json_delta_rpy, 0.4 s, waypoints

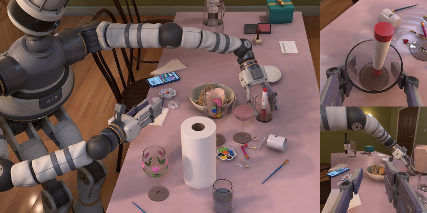R 417 153 153, -13 99 0, 99 13 0, 39. L 611 502 40, 67 -32 -67, -43 -90 0, 65. Camera 1256 -558 920, -61 55 -57, 70 71 -7

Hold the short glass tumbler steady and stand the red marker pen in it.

{"right": {"position": {"x": 0.1, "y": 0.2, "z": -0.2}, "rotation": {"roll": -0.1, "pitch": 0.2, "yaw": 0.6}}, "left": {"position": {"x": 0.1, "y": 0.2, "z": -0.8}, "rotation": {"roll": 0.2, "pitch": 0.0, "yaw": 0.0}, "grip": 0.76}}
